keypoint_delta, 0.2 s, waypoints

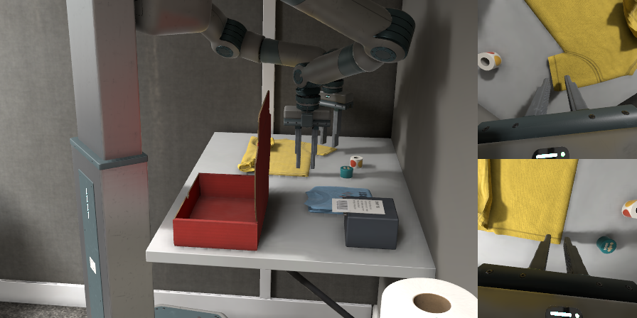R 191 599 1668, 0 100 0, 99 0 -12, 29. L 289 599 1881, -1 100 0, -76 0 65, 33. Base. Camera 634, 0 33 94, 100 0 0

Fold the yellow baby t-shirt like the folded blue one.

R501511497501501500501501500 L502511497503500501502500500 B500500500
